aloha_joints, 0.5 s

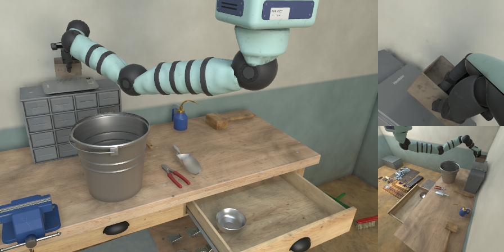R joints -40 70 50 57 -60 -32, 691 389 1286, 26 3 -97, 96 12 26, 0, tips 15 41 124, 21 54 125, 5 51 125, -12 42 56, -27 39 51. Torso joints 393. Base. Camera -627 489 1646, 81 -40 -44, -43 -90 4
[-0.691, 1.221, 0.871, 1.000, -1.044, -0.563, 0.00, 0.015, 0.041, 0.124, 0.021, 0.054, 0.125, 0.005, 0.051, 0.125, -0.012, 0.042, 0.056, -0.027, 0.039, 0.051, 0.393, 0.000, 0.000, 0.000]

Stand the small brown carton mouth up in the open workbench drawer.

[-0.597, 1.184, 1.004, 1.098, -1.152, -0.741, 0.00, 0.021, 0.080, 0.099, 0.019, 0.032, 0.114, 0.005, 0.030, 0.112, -0.012, 0.042, 0.056, -0.027, 0.040, 0.051, 0.393, 0.000, 0.000, 0.000]
